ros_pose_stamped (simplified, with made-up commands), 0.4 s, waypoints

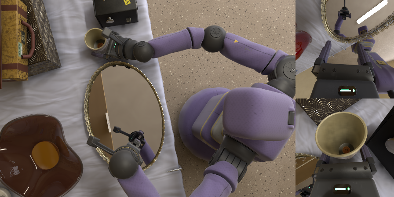R 637 64 46, 86 26 -44, 29 -96 0, 68. L 346 292 166, 0 0 -100, 0 -100 0, 68. Camera 362 164 968, 4 -4 -100, -83 -56 -1
right_pose: {position: {x: 0.6369, y: 0.0640, z: 0.0458}, orientation: {x: -0.839, y: -0.126, z: -0.523, w: 0.079}}
right_gripper: {position: 0.0680}
left_pose: {position: {x: 0.3461, y: 0.2919, z: 0.1662}, orientation: {x: 1.000, y: 0.000, z: -0.001, w: 0.001}}
left_gripper: {position: 0.0680}

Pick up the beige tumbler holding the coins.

right_pose: {position: {x: 0.6370, y: 0.0638, z: 0.0458}, orientation: {x: -0.839, y: -0.126, z: -0.523, w: 0.079}}
right_gripper: {position: 0.0597}
left_pose: {position: {x: 0.3463, y: 0.2921, z: 0.1660}, orientation: {x: 1.000, y: 0.000, z: 0.000, w: 0.001}}
